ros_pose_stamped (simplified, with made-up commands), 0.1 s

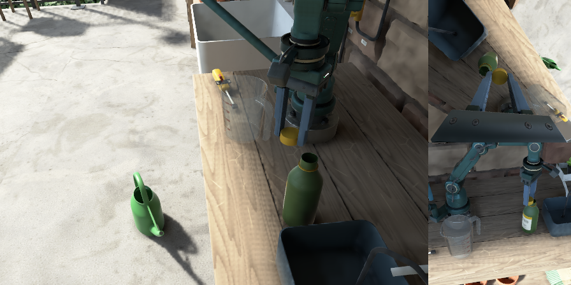R 305 88 207, 0 -1 -100, -1 -100 1, 34. Camera 749 290 572, -59 -51 -63, -63 78 -3
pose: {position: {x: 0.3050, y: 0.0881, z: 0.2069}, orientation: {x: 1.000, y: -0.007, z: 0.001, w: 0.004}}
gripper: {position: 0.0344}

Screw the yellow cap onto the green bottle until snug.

pose: {position: {x: 0.2899, y: 0.1224, z: 0.2109}, orientation: {x: 0.991, y: 0.136, z: -0.002, w: 0.001}}
gripper: {position: 0.0245}
